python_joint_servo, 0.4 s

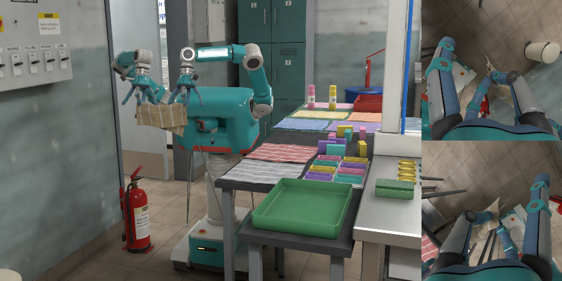R joints 148 64 -104 94 -60 84 49, 506 -188 194, 30 3 -95, -95 -10 -30, 1, tips 0 -6 121, 83 0 119, 0 8 121, -75 0 122. L joints 154 37 -105 79 -52 82 69, 488 26 195, 31 3 -95, 95 8 31, 0, tips 0 5 122, 75 0 122, 0 -8 122, -75 0 122. Torso joints 189. Base. Camera 2294 826 509, -91 -35 -24, -35 94 -3
right.servo_j([2.590, 1.122, -1.811, 1.644, -1.041, 1.457, 0.853])
right.gripper.move(0.001)
right.move_thumb(0.000, -0.006, 0.121)
right.move_index(0.083, 0.000, 0.119)
right.move_middle(0.000, 0.008, 0.121)
right.move_ring(-0.075, 0.000, 0.122)
left.servo_j([2.679, 0.646, -1.832, 1.382, -0.909, 1.440, 1.204])
left.gripper.move(0.000)
left.move_thumb(0.000, 0.005, 0.122)
left.move_index(0.075, 0.000, 0.122)
left.move_middle(0.000, -0.008, 0.122)
left.move_ring(-0.075, 0.000, 0.122)
torso.move(0.189)
base.move(0.000, 0.000, 0.000)

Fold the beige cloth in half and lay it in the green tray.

right.servo_j([2.588, 1.120, -1.811, 1.640, -1.041, 1.457, 0.851])
right.gripper.move(0.000)
right.move_thumb(0.000, 0.011, 0.109)
right.move_index(0.084, 0.000, 0.118)
right.move_middle(0.000, -0.017, 0.101)
right.move_ring(-0.076, 0.000, 0.122)
left.servo_j([2.677, 0.645, -1.832, 1.378, -0.909, 1.440, 1.202])
left.move_thumb(0.000, -0.014, 0.108)
left.move_index(0.076, 0.000, 0.122)
left.move_middle(0.000, 0.019, 0.100)
left.move_ring(-0.076, 0.000, 0.122)
base.move(0.007, 0.000, 0.000)
